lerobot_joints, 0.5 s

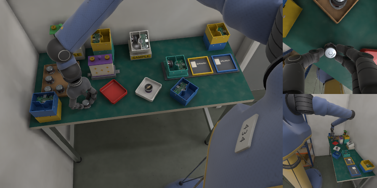R joints 79 45 -112 97 -61 -12 -102, 708 -311 33, 1 0 -100, -46 -89 0, 29, tips 0 -26 176, 15 25 178, -15 24 178. Torso joints 894. Base. Camera 286 126 980, 15 -50 -85, -96 -27 -1
{"j1.pos": 78.9, "j2.pos": 44.9, "j3.pos": -112.2, "j4.pos": 96.9, "j5.pos": -60.9, "j6.pos": -12.1, "j7.pos": -101.7, "grip.pos": 19, "thumb_x.pos": 0.0, "thumb_y.pos": -26.4, "thumb_z.pos": 176.3, "index_x.pos": 15.2, "index_y.pos": 25.2, "index_z.pos": 177.9, "middle_x.pos": -15.2, "middle_y.pos": 24.2, "middle_z.pos": 177.6, "t1.pos": 893.6, "forward.pos": 0.0, "left.pos": 0.0, "turn_left.pos": 0.0}

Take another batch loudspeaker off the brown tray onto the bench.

{"j1.pos": 79.1, "j2.pos": 45.0, "j3.pos": -112.1, "j4.pos": 97.1, "j5.pos": -61.1, "j6.pos": -12.0, "j7.pos": -101.5, "grip.pos": 25, "thumb_x.pos": 0.0, "thumb_y.pos": -31.9, "thumb_z.pos": 176.5, "index_x.pos": 15.2, "index_y.pos": 30.4, "index_z.pos": 177.8, "middle_x.pos": -15.2, "middle_y.pos": 29.5, "middle_z.pos": 177.6, "t1.pos": 893.6, "forward.pos": 0.0, "left.pos": 0.0, "turn_left.pos": 0.0}
